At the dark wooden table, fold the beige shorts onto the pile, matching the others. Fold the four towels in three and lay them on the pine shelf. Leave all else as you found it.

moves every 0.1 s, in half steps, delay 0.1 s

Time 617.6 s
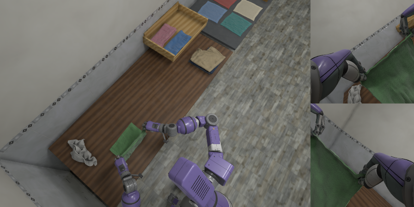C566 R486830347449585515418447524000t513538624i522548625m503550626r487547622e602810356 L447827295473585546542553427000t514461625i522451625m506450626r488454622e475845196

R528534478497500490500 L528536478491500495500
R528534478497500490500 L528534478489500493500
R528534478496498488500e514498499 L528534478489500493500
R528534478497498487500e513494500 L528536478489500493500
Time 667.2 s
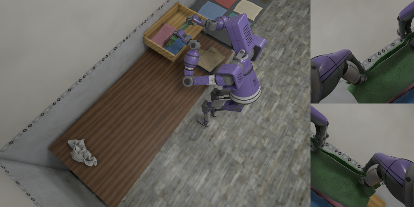C566 R574804587434568533440426531003t512542623i517559627m503560625r487553620e688806593 L547804552448567553547574452003t515463625i521446627m505445624r488446620e578839458

R448502534502498506500e468504492 L446504532502492503500
R448504534 L446504532502492503500
R449506535502500503500 L446506532502494503500
R450504534504500505500 L446504532502494503500
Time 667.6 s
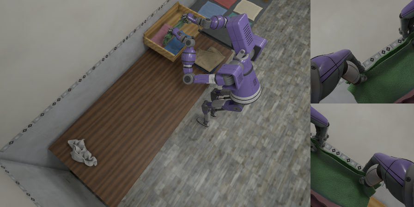C566 R564805593433566533441425529003t512542623i517559627m503560625r487553620e683806592 L537805558445566551548575455003t515463625i521446627m505445624r488446620e579838462

R456506532 L454508532502496503500
R462510533501500504500 L460510529502498503500
R464510531501500504500 L461512528504498505500e500488516
R462512530502500503500 L460510527e498486517
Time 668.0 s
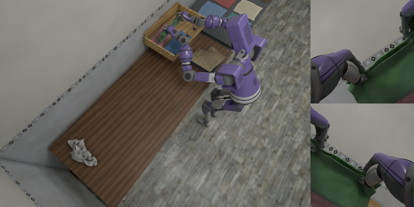C566 R553807601431564534443423528003t512542623i517559627m503560625r487553620e674809588 L526807566442564551548577458003t515463625i521446627m505445624r488446620e579835468

R464510531504500505500 L460512527502500503500
R465510530e470504485 L463510527502500503500
R464508531501500504500e465500482 L461512528502500503500
R464508531502500506500e463504479 L461512528504500505500
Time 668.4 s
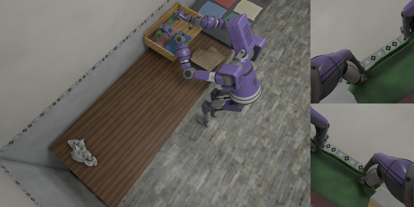C566 R545810608429561534445421527003t512542623i517559627m503560625r487553620e666810585 L517809572441561552546579460003t515463625i521446627m505445624r488446620e580831474

R464510531 L460512527
R465512530502502503500 L463512527502498503500
R471510525 L469510522
R479514519 L477512516
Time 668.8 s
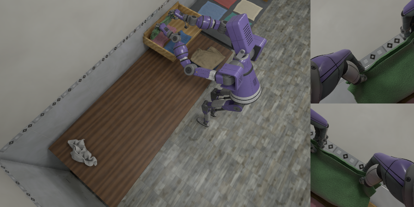C566 R538811613428559535447419526003t512542623i517559627m503561626r487553620e660810580 L510812578439559553545581461003t515463625i521446627m505445624r488446620e581828479

R482512516 L479512512
R482512516 L479514512
R481512518 L477512513
R482512516 L480514513
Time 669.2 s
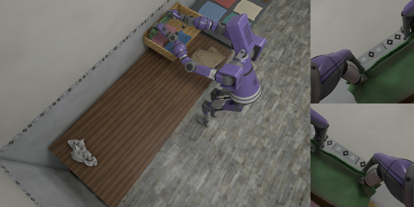C566 R533815617427559536447419526003t512542623i517559627m503561626r487553620e653811575 L506814581439559553544581462003t515463625i521446627m505444624r488446620e583824484

R490508510500500500500
hold
L499498498
hold
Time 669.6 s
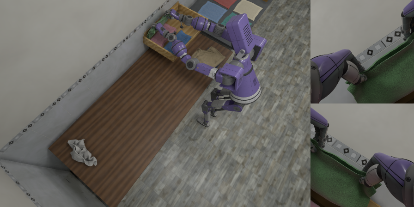C566 R531817619427559535447419526003t512542623i517559627m503561626r487553620e648810571 L503816583439559553545581462003t515463625i521446627m505444624r488446620e584821487

hold
hold
L499500498
R503500500
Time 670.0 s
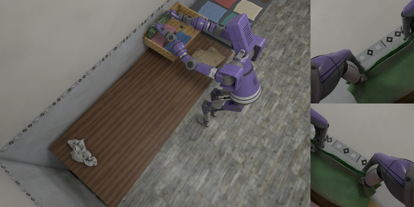C566 R531816619427559535447419526003t512542623i517559627m503561626r487553620e649810571 L503816583439559553545581462003t515463625i521446627m505444624r488446620e584821487

R503506500 L499506496
R503514500 L501512494
R502518499 L501514494
R503518500 L502514493
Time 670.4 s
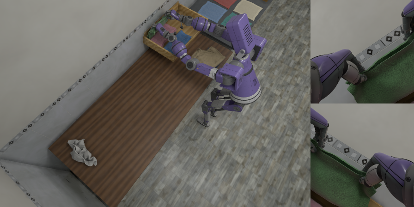C566 R531818619427559535447419526003t512542623i517559627m503561626r487553620e649812571 L503817583439559553544581462003t515463625i521446627m505444624r488446620e584822486

R504518499 L502514493
R503518498 L502514493
R508516497499500498500 L505516491499500498500
R512518493498500497500 L511516489496500495500
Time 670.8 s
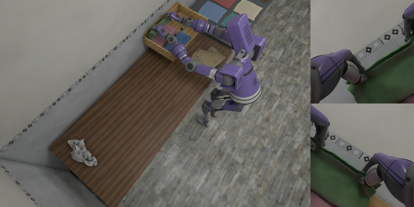C566 R531822618427559535447419526003t512542623i517559627m503561626r487553620e649815571 L504821582439559553544581462003t515463625i521446627m505444624r488446620e584825485

R515518490498500494500 L514518486496500495500
R515518490498500494500 L514520486495500497500
R514516492496500495500 L513518487495500497500
R514518492496500495500 L514518486496500495500
